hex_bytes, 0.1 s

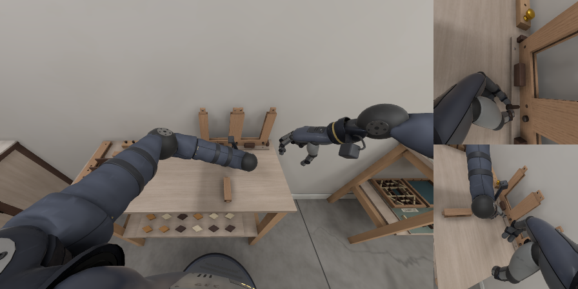R 257 385 305, 0 100 0, -71 0 70, 56, tips 15 11 125, 23 82 126, 6 82 125, -10 40 66, -22 39 59. L 81 577 500, 28 40 87, 79 -61 2, 2, tips 15 -34 124, 16 -57 126, 7 -45 63, -10 -43 56, -22 -42 51. Base. Head 12 47. Camera 617, 0 73 68, 100 0 0

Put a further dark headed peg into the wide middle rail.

80080080080080080069C80080080080080080080080080080080080080080080081980282F7FC7FA805FFF800800800800800800800800800800800800800800800800800800800800
